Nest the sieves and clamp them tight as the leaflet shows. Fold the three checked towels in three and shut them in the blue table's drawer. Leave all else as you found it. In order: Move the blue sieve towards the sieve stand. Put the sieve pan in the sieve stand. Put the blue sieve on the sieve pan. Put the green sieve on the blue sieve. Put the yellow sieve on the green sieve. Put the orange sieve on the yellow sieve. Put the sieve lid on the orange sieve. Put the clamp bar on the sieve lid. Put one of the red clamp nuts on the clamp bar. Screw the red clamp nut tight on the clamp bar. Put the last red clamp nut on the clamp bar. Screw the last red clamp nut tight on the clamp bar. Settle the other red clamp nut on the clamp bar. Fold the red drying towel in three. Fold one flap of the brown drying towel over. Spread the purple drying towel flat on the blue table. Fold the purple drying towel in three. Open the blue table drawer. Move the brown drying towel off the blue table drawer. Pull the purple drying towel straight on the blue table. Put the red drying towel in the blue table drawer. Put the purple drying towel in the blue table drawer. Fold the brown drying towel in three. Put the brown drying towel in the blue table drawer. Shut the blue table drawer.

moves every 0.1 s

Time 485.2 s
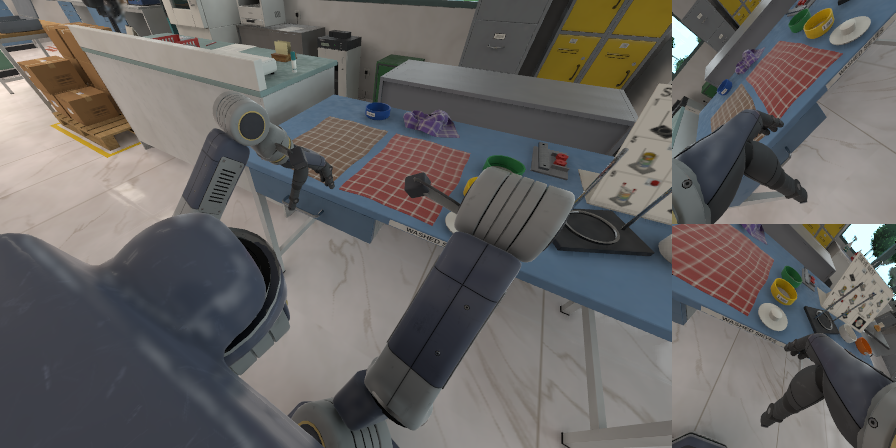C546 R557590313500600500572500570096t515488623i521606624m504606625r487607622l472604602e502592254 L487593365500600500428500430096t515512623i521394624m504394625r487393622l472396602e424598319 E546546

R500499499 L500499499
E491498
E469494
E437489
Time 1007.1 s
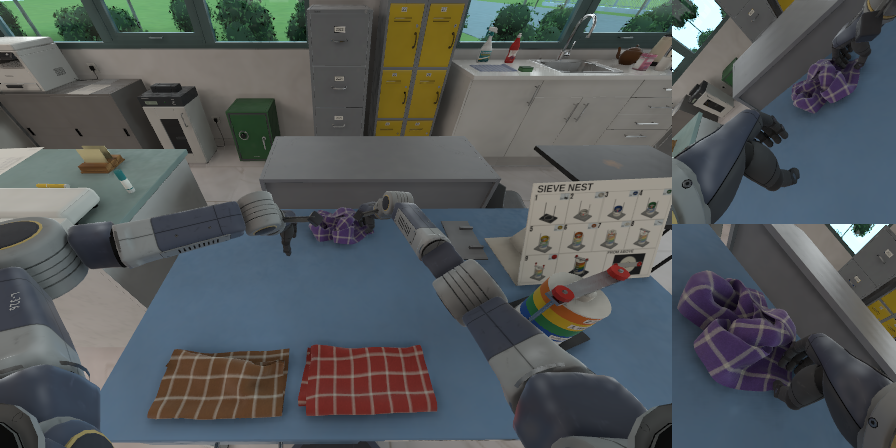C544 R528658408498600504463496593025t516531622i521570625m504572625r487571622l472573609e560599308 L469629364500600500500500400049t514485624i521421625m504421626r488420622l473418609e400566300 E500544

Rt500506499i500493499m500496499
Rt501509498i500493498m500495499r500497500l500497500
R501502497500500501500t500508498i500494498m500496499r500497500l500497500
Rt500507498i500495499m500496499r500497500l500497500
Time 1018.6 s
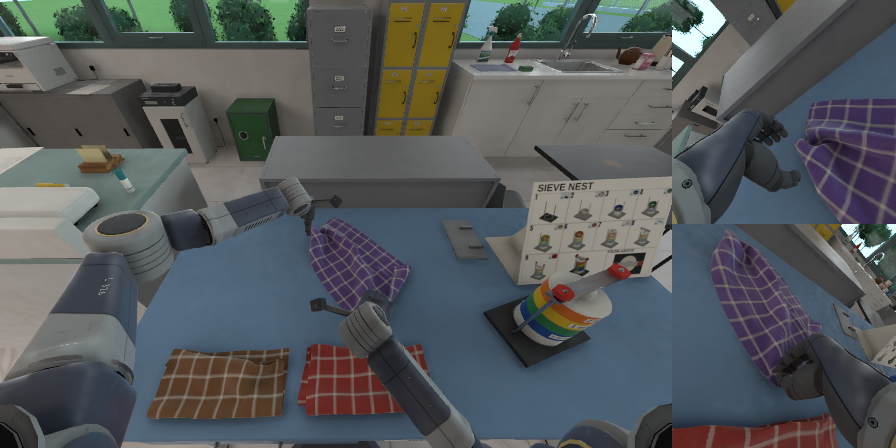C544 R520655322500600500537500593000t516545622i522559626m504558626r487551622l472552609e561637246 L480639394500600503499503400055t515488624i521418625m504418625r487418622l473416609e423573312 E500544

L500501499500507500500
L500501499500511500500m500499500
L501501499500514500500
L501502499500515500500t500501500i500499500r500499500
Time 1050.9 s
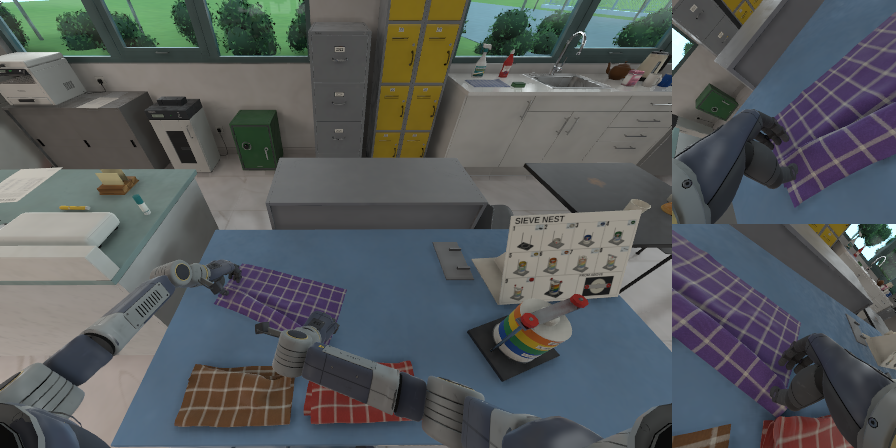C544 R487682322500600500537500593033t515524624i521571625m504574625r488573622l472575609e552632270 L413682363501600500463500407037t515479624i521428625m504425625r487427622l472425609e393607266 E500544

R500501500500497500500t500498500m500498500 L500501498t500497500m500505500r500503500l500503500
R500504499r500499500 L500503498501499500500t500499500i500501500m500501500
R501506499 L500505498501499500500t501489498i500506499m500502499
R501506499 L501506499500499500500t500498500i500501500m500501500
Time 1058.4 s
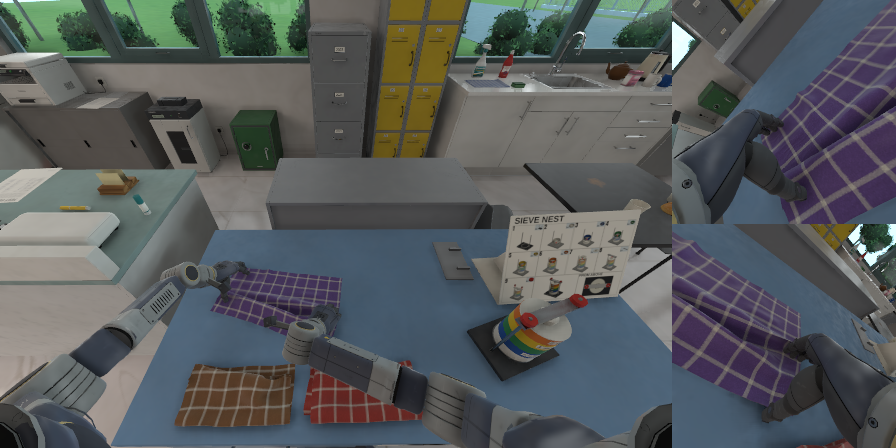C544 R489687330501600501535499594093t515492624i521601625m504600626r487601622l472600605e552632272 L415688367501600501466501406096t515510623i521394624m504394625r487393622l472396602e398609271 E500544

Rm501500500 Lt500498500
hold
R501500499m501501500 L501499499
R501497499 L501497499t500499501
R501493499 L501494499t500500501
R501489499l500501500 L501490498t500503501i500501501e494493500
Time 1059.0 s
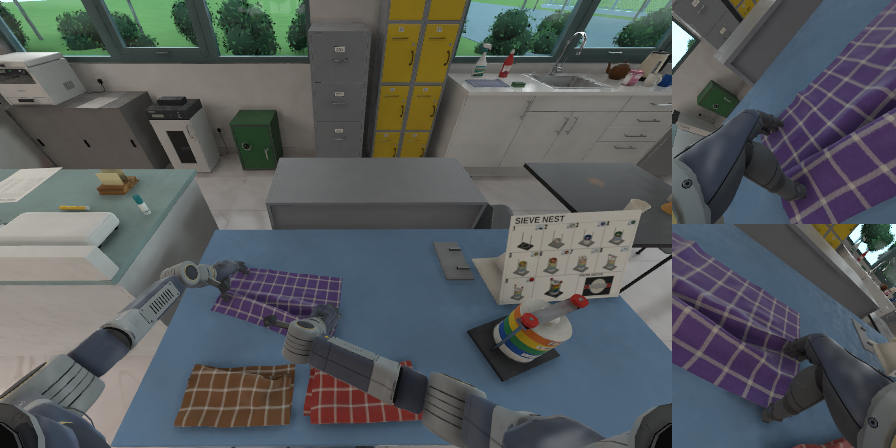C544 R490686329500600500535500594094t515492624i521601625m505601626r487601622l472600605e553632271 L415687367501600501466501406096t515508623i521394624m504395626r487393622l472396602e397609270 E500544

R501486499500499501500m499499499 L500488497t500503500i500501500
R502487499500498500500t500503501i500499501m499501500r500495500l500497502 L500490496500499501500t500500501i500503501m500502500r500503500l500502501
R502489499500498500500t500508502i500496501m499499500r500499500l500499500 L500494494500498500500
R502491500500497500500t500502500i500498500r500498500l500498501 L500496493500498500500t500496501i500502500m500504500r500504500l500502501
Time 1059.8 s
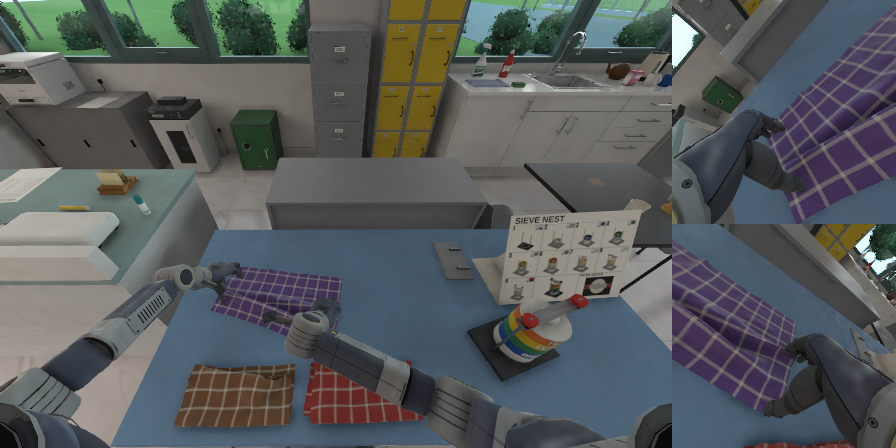C544 R490678329500600500527500596085t515498625i521597626m504599626r487597622l472595607e555632270 L413683362500600501471501404083t516500625i521404627m504399626r487401622l472400605e393607264 E500544

R503493500500496500500t500499500i500499500r500499500 L500499491501498500500t499500499m500504500r500504500
R502493500500496500500t500500499i500498499m500495500r500496500l500498501e505499501 L499500491500498500500t499498499i500505498m500504499r500504500l500504502
R502493500500496500500t500499499i500498499m500495500e505499501 L499500491500497500500i500500499m500504500r500504500
R502493500500495500500t500501499i500497500m500495500r500496500e505500499 L500499491500497500500t500496500i500503500m500505500r500504500l500502501
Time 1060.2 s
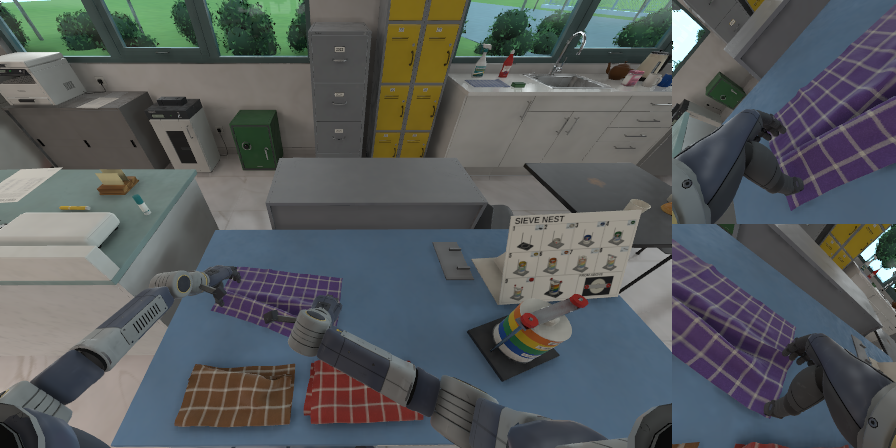C544 R491675330500600500521500598078t515501625i521593625m504594625r487593622l472594608e557632270 L413683359500600501474501403077t515499624i521409625m504406625r487406622l472406607e392608260 E500544

R503493499500495500500t500503500i500496500m500495500r500497500l500498501e504501498 L500499491500497500500t500495500i500504500m500505500r500504500l500504502
R502493499500496501500t500504500i500495500m500495500r500496500l500497501 L499499491500498500500t500494500m500505500r500504500l500504501
R502493500500496501500t500504500 L499500492500498500500t500495500i500504500m500505500r500504500l500504501
R502493500500496500500t500504500i500496500m500496500r500496500l500496501 L500501494t500496500i500504500m500505500r500504500l500504500
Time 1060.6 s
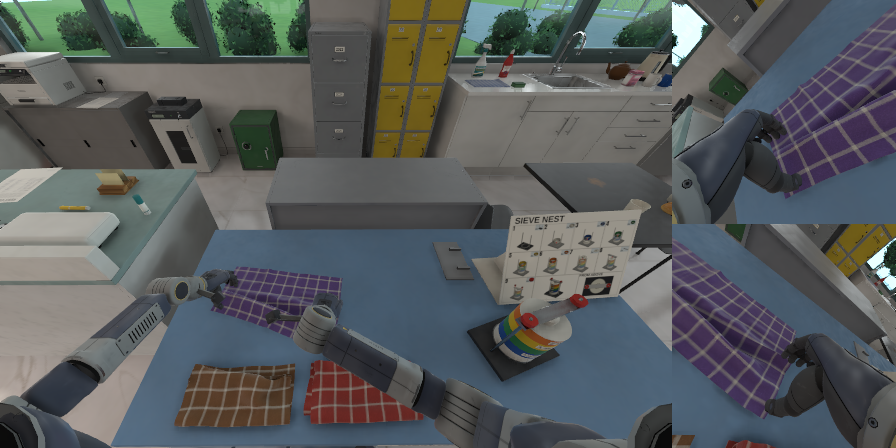C544 R491672330500600500514500599069t515505625i521588625m504588625r487588622l472590609e558633269 L412683355501600501478501402065t515493624i521413625m504413625r487411622l472411609e392609257 E500544

R503493500500496500500t500504500 L500504496500499500500t501493500i500504500m500502500r500504500
R503493499501496500500t500510500i500494500m500497500r500496500l500497500 L500505497t500498500i500502500m500502500r500502500
R502493499501496500500t500501500i500498500m500497500r500498500 L501506498r500502500
R502493500500496500500t500503500i500497500m500496500r500497500l500497500 L501505499e501500503
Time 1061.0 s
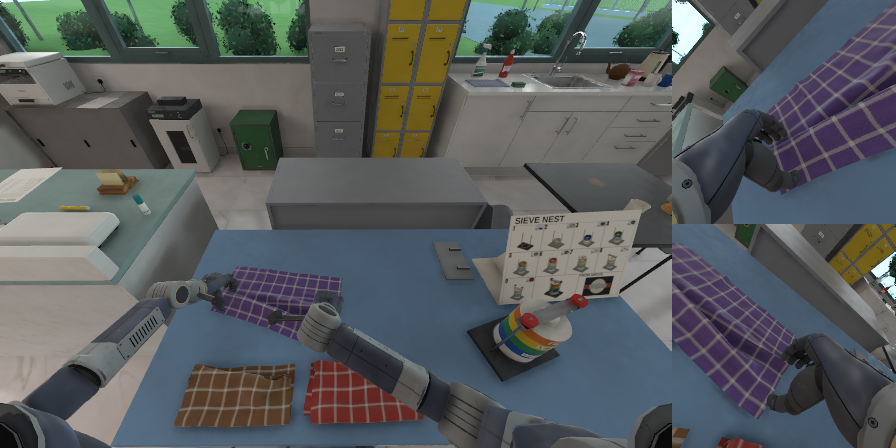C544 R492669330500600500508500600057t515512625i521583625m504584626r487584622l472586609e559633267 L412685354501600501479501402058t515489624i521417626m504416625r487415622l472414609e392610256 E500544

R502492500500496500500t500507500i500496500 L501505499t500501500e500499503
R502493500500496500500t500501500i500498500m500498500r500498500l500498500 L500504499
R502494499500496500500t500505500i500496500m500497500r500497500l500498500 L501503499
R502495499500497500500t500509498i500494499m500495499 L501502499
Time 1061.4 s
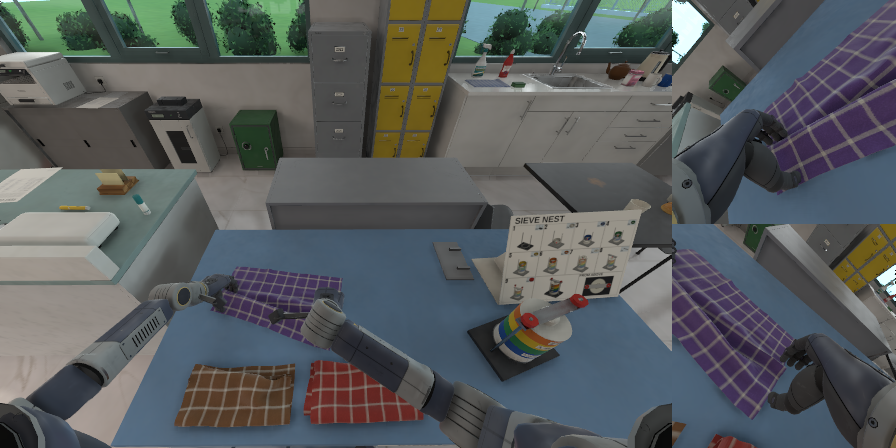C544 R493666330500600500502500600051t515514625i521580625m504581626r488582622l472583609e560633267 L412687354501600501479501402059t515490624i521417626m504416625r487416622l472414609e393610256 E500544

R502497499t500501500i500499500m500499500 L501502499
Rt500496500 Lm499500500
R501499500
Ri500501500
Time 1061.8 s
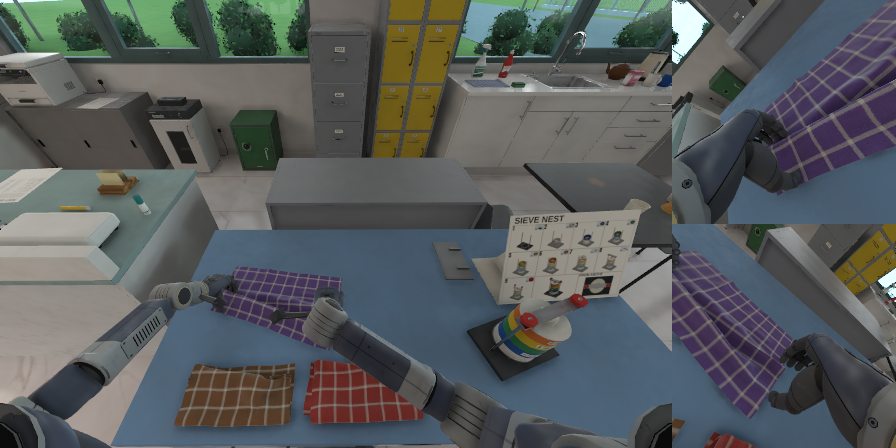C544 R493665331500600500501500600049t515515624i521579625m504580626r488580622l472582609e560633268 L412687355501600501479501402059t515491624i521417626m504416625r487416622l472414609e393610257 E500544

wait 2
L501502499t501502500i500497500m500497500r500498500l500498500
L501502501t501504500i500496500m500494500r500496500l500496500
L502502501t501505500i500496500m500494500r500496500
L502502501t501505500i500497500m500494500r500497500l501500501
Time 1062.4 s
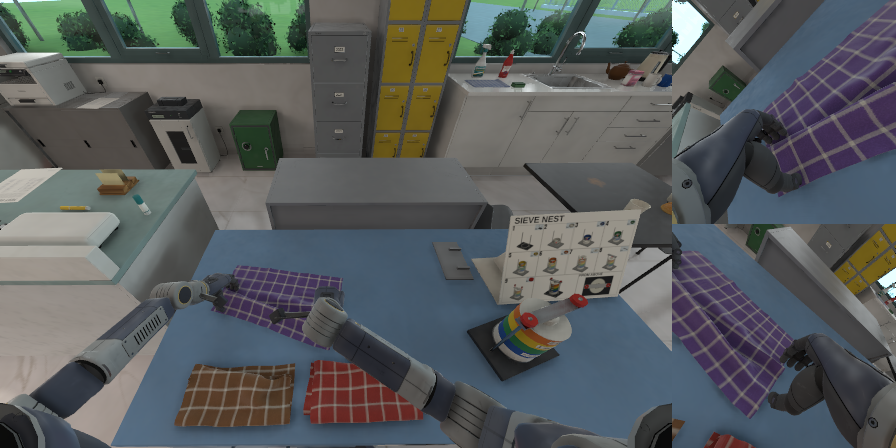C544 R493665331500600500501500600050t515514624i521579625m504580626r488580622l472582609e560633268 L412687355501600501479501402066t515493624i521413626m504412625r487412622l472410609e393610258 E500544

L502502501t501506500i500496500m500494500r500497500l500498499
L501502501t501507500i500496500m500494500r500496500l500497499
L501502501t501507500i500496500m501494500r500496500l500495498
L501502501t501507500i500496500m501494500r500496500l500494498
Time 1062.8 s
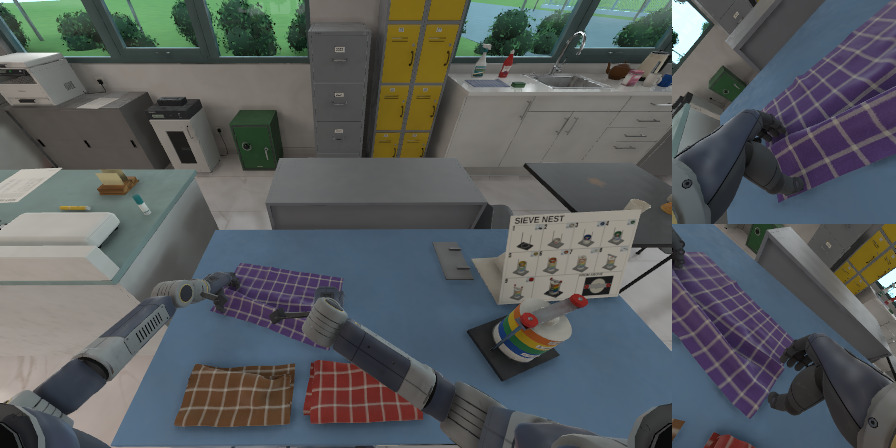C544 R493665331500600500501500600050t515514624i521579625m504580626r488580622l472582609e560633268 L412688357501600501479501402078t515500624i521408626m504406625r487408622l473408608e393610259 E500544

L502502501t501506500i500497500m500495500r500496500l500495498
L502502501t500507500i500496500m500494501r500495500l499494498
L501502501
L501502501t500505499i500496500m500495500r500496499l500496498
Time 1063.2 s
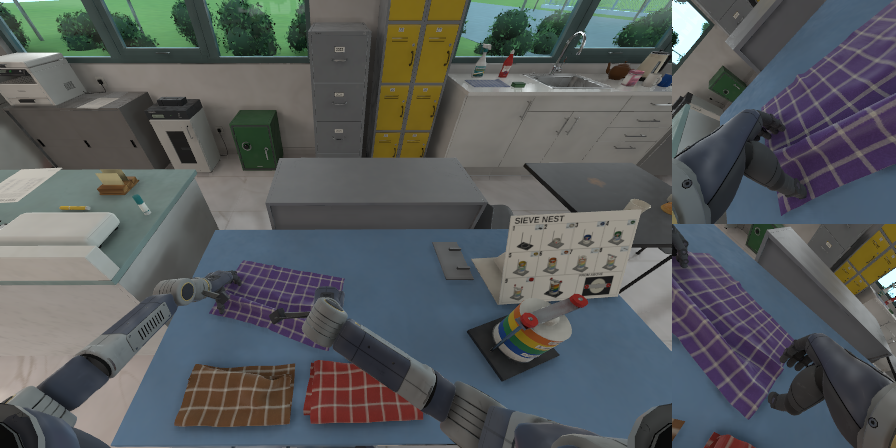C544 R493665331500600500501500600050t515514624i521579625m504580626r488580622l472582609e560633268 L412688358501600501479501402093t515509624i521403626m504399625r487402622l472404606e393610260 E500544

Lt500502500
L501502501i500501500m500496500r500501500l500499500
L502501501t500499500i500501500m500499500r500501500l499499500
L502501501i500495499r500495500l499495497
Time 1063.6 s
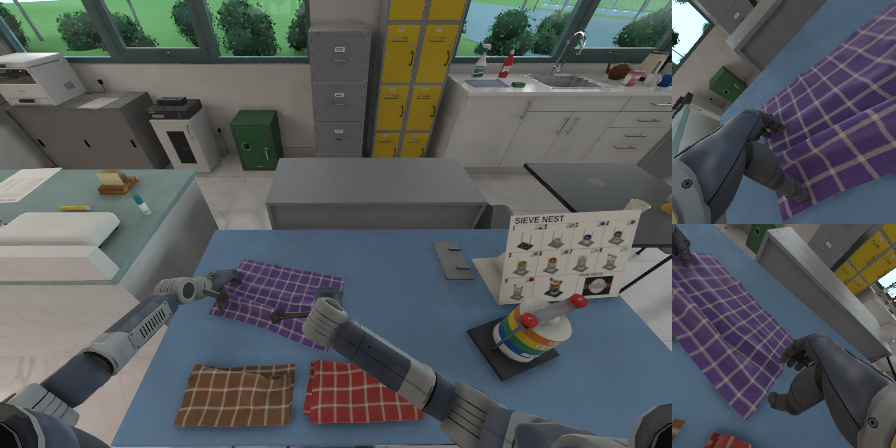C544 R493665331500600500501500600050t515514624i521579625m504580626r488580622l472582609e560633268 L412688359501600501479501402096t515512623i521402626m504396625r487401622l473402606e394610261 E500544

L502501501i500495499m499500500
L502501502t500499500i500495499m499498500r500494500l500495497
L502501502t500501500i500496499m499497500r500496500l500495497
L501501501m500497500
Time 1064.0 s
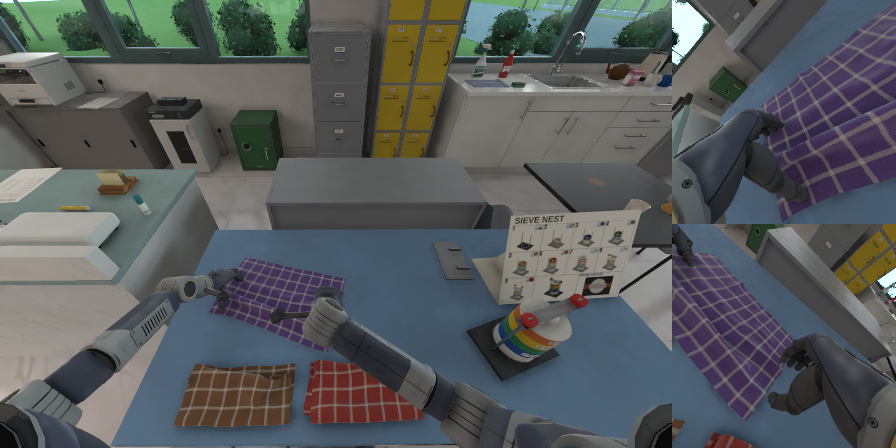C544 R493665331500600500501500600050t515514624i521579625m504580626r488580622l472582609e560633268 L413688360501600501479501402096t515512623i521395624m504395625r487394621l473399604e394610262 E500544

L501501500t500499500i500499500l499496498
hold
hold
Lm500499501
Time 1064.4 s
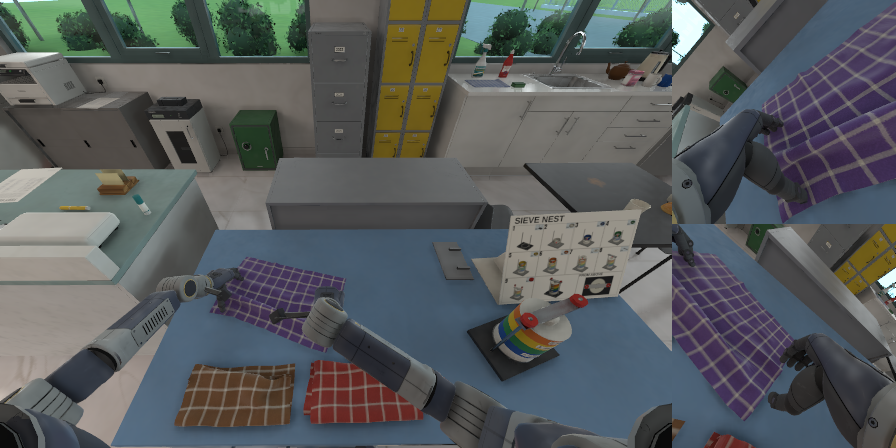C544 R493665331500600500501500600050t515514624i521579625m504580626r488580622l472582609e560633268 L413688360501600502479502402096t515512622i521394624m504392625r487393621l472395602e394610262 E500544

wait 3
Lt500498500m500501500
Lt501497500
Lt501496500
Lt501497501m500502500
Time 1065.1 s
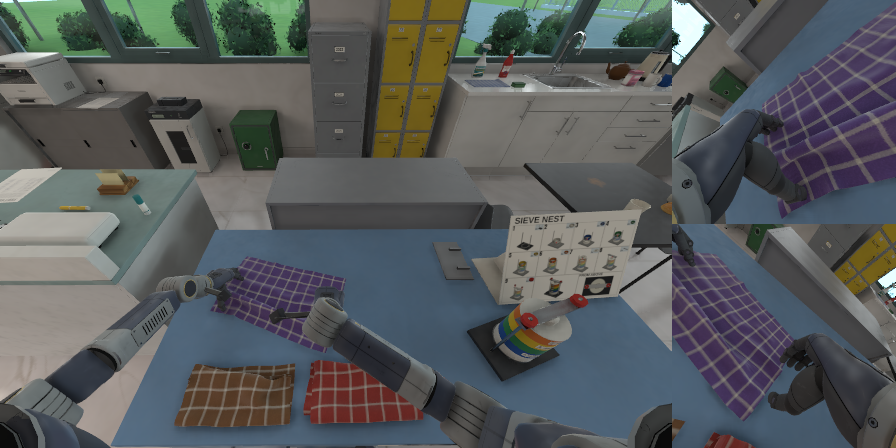C544 R493665331500600500501500600050t515514624i521579625m504580626r488580622l472582609e560633267 L413688360501600502479502402096t515509623i521394624m504393625r487393621l472395602e394610262 E500544

Lt501497501
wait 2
Lt500499501
Lm501502501
Lt500499500
hold
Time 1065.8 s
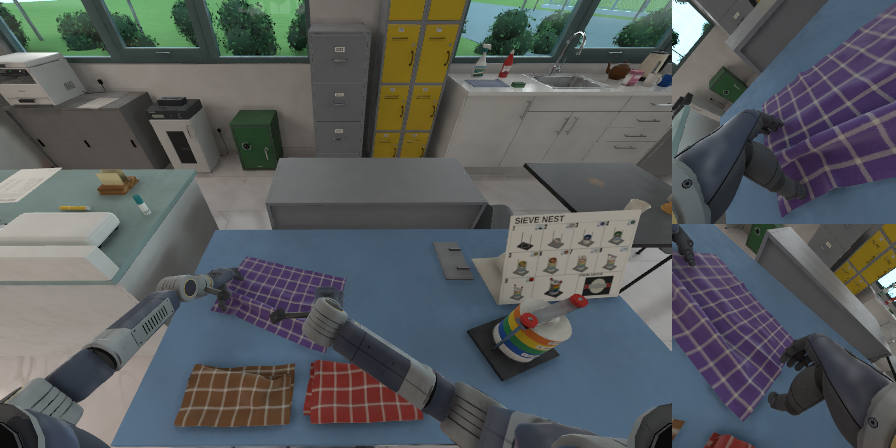C544 R493665331500600500501500600050t515514624i521579625m504580626r488580622l472582609e560633267 L413688360501600501479501402096t516508624i521394624m504394625r487393621l472395602e394609263 E500544

hold
hold
L501501498500500500500m500502500
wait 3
Lm499501500
hold
hold
Lm500500501
L501501499
hold
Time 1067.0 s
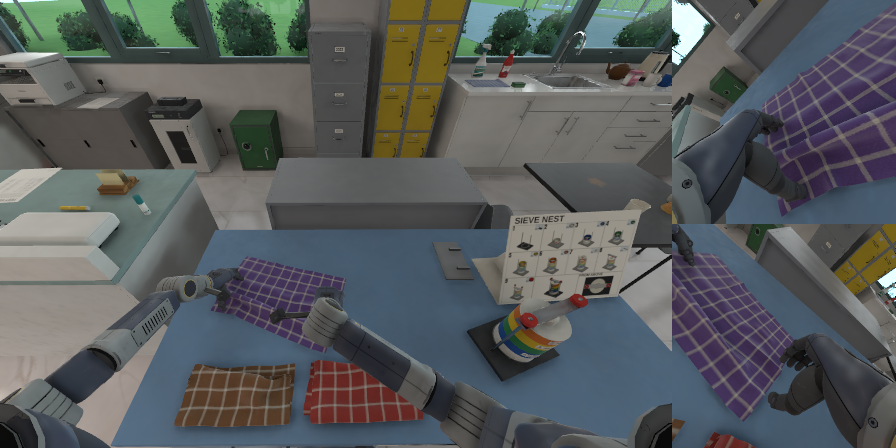C544 R493665331500600500501500600050t515514624i521579625m504580626r488580622l472582609e560633268 L413688360501600502479502402096t515508623i521394624m504394626r487393621l472395602e394610262 E500544

L501500498502500500500
L501498497505500499500t501498501i500502501m500502500r500502500l500501501
L501497497507500498500i500501501m500501500
L501497496507500498500t500496501i500503501m500503499r500504500l500502501
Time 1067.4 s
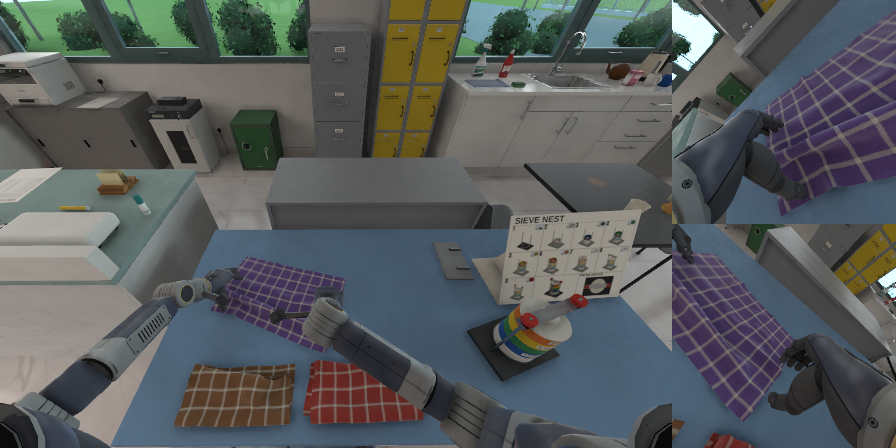C544 R493665331500600500501500600050t515514624i521579625m504580626r488580622l472582609e560633267 L413687360503600509479509403096t515508623i521396625m504396626r487395622l472397603e394611258 E500544

L501498495505500499500
L500499495503500500500t500496502i500502500r500503500
L500500496502500500500t500499501i500501500m500503500r500503500l500503502
L500501496t500497500m500504500r500503500l501500500
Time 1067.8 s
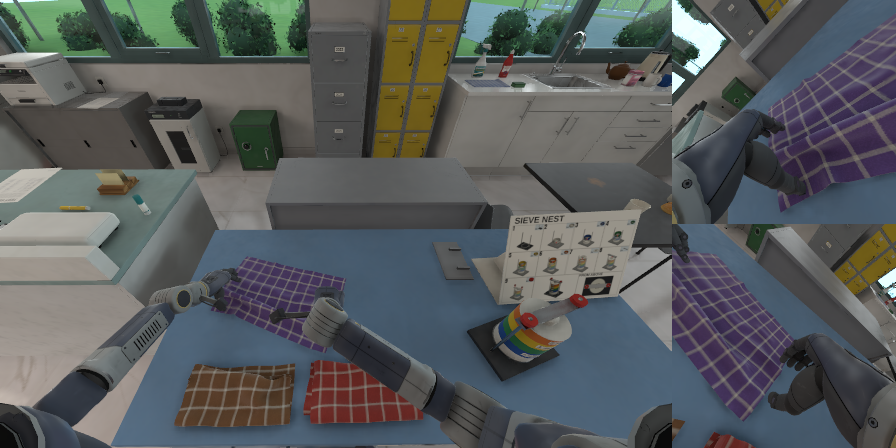C544 R493665331500600500501500600050t515514624i521579625m504580626r488580622l472582609e560633267 L412686359503599513479513403088t516504625i521403627m504399625r487399621l472399604e395613255 E500544

L501502495i500499499m500505500r500505500l500501501
R500499499500499500500 L501502494t499497499i500501498m500505500r500505500l500504502
L500502494t500498500i500498499m500501500l500505502e499499497
L500502495t500486501i500502500m500505500r500504500l500505502
